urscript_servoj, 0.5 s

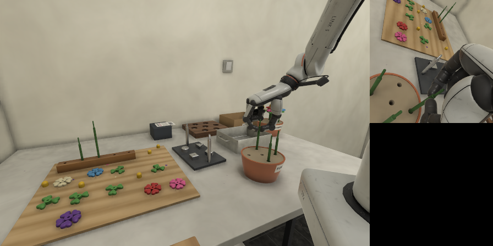R joints 81 18 120 30 72 -151, 273 -378 152, 9 2 -100, 95 30 10, 0, tips 24 52 154, 26 77 157, 9 63 92, -15 60 82, -31 58 74. Torso joints 582. Base. Camera 290 298 365, 37 -89 -27, -92 -38 -1
servoj([1.4161, 0.3078, 2.0988, 0.5212, 1.2557, -2.6425])
rq_move(255)
set_thumb([0.024, 0.052, 0.154])
set_index([0.026, 0.077, 0.157])
set_middle([0.009, 0.063, 0.092])
set_ring([-0.015, 0.060, 0.082])
set_little([-0.031, 0.058, 0.074])
set_torso([0.582])
set_base([0.000, 0.000, 0.0000])

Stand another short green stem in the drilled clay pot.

servoj([1.4160, 0.3536, 2.1071, 0.5594, 1.2131, -2.6767])
set_thumb([0.024, 0.056, 0.153])
set_index([0.027, 0.074, 0.155])
set_middle([0.009, 0.062, 0.092])
set_little([-0.030, 0.058, 0.074])
